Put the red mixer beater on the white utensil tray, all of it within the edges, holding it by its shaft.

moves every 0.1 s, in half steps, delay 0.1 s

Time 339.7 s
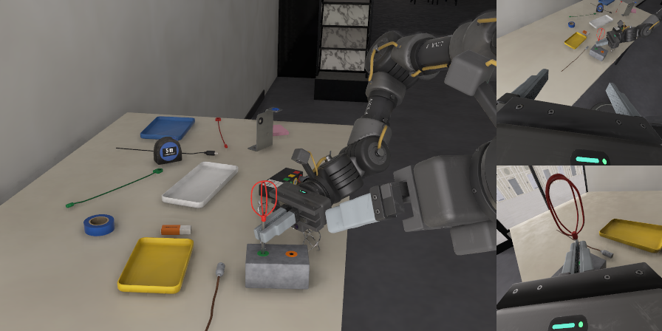C522 R504621468429523434432500573005e577562553 L531561368458556572590514542110e581485271

R502466500
R500444500
R500432500
R500430500
R500438500
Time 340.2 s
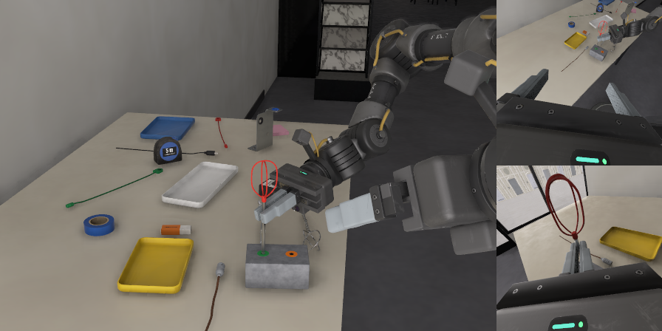C522 R504610468429523434432500573005e580557555 L531561368458556572590514542110e581485271

R500462500
hold
hold
R500500500
hold
R496500514506500498500
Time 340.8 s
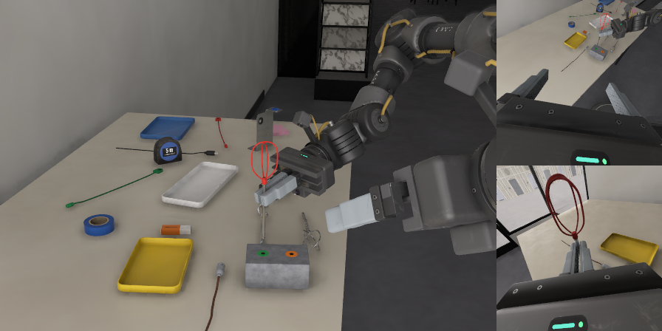C522 R504604468429523434432500573005e583552557 L530561368458556572590514542110e581485271

R487502538516498494500
R477504564526498490500
R471506583534498485500
R470508595538498483500
R468508599540498483500
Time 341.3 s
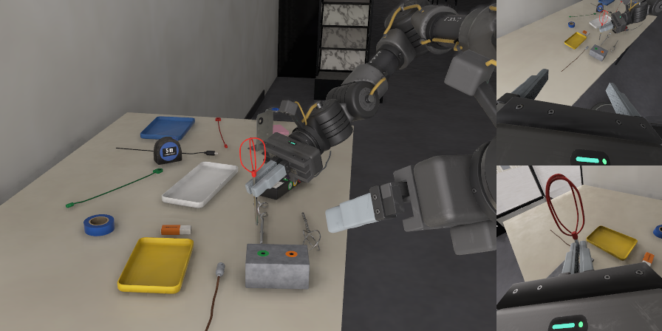C522 R499605481432540439431492572005e587546559 L531561368458556572590514542110e581485271

R468510599540498483500
R468512599540498483500
R468512601540498483500
R470514599540498481500
R470514599542498481500
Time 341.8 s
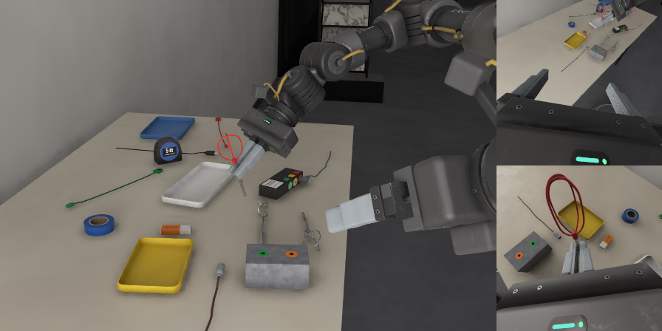C522 R491608506441567455427479565005e589541559 L530561368458556572590514542110e581485271

R470516599542498483500
R468516599540498483500e450504487
R470518601540498483500e444500485
R468516601542498483500e436500479
R470520601542498483500e436508475
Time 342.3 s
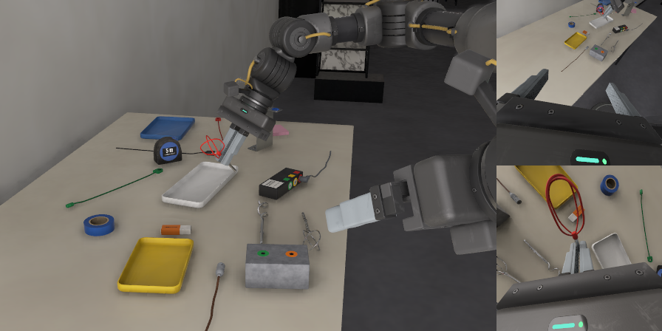C522 R484612531453586480422470555005e578542556 L530561368458556572590514542110e580485271

R468520599542498483500e433508471
R468522601542498483500e429506467
R468526603542498483500e429504463
R468534603542498483500e431504459
R470548599542498485500e429514455
